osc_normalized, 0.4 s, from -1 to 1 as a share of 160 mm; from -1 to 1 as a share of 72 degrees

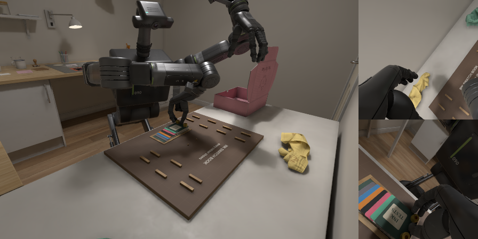R 415 44 805, 0 0 -100, -87 -50 0, 18, tips 15 30 125, 24 63 125, 6 64 125, -10 40 66, -21 39 59. L 542 209 1067, 0 0 -100, -100 0 0, 96, tips 15 12 123, 21 -106 124, 4 -106 125, -13 -107 122, -28 -104 102. Camera 1016 -289 1121, -79 44 -42, 47 88 4

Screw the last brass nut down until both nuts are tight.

[0.010, 0.000, 0.002, 0.002, -0.005, -0.013, 0.86, -0.001, 0.037, 0.000, 0.000, -0.033, 0.000, 0.000, -0.032, 0.000, 0.000, 0.000, 0.000, 0.000, 0.000, 0.000, 0.000, 0.000, 0.000, 0.000, 0.000, 0.000, -1.00, 0.000, 0.000, 0.000, 0.000, 0.000, 0.000, 0.000, 0.000, 0.000, 0.000, 0.000, 0.000, 0.000, 0.000, 0.000]
